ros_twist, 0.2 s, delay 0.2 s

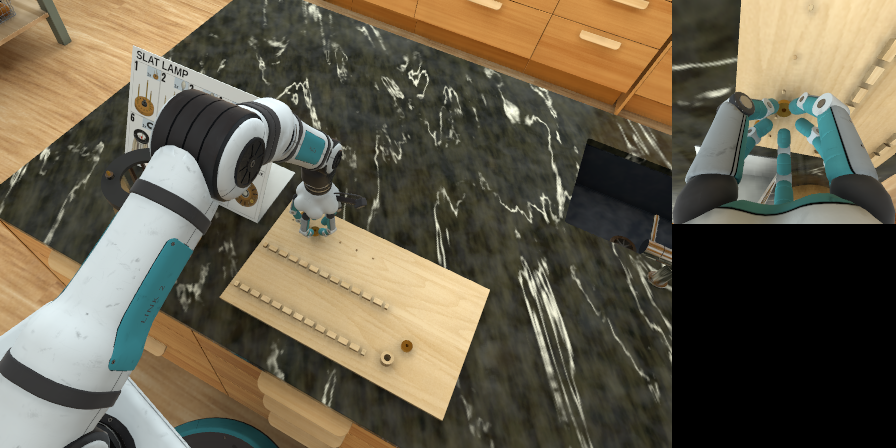R 661 173 49, -1 0 -100, -91 40 1, 31, tips 0 -24 147, 22 -7 146, 14 19 147, -14 19 147, -22 -7 146. Base. Camera 205 -214 954, 45 32 -83, 66 -75 7

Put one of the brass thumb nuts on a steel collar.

twist: {linear: {x: -0.001, y: -0.001, z: -0.046}, angular: {x: 0.00, y: 0.00, z: 0.00}}
gripper: {position: 0.031}
thumb: {thumb_x: 0.000, thumb_y: 0.000, thumb_z: 0.000}
index: {index_x: 0.000, index_y: 0.000, index_z: 0.000}
middle: {middle_x: 0.000, middle_y: 0.000, middle_z: 0.000}
ring: {ring_x: 0.000, ring_y: 0.000, ring_z: 0.000}
little: {little_x: 0.000, little_y: 0.000, little_z: 0.000}
cmd_vel: {linear: {x: 0.000, y: 0.000}, angular: {z: 0.00}}
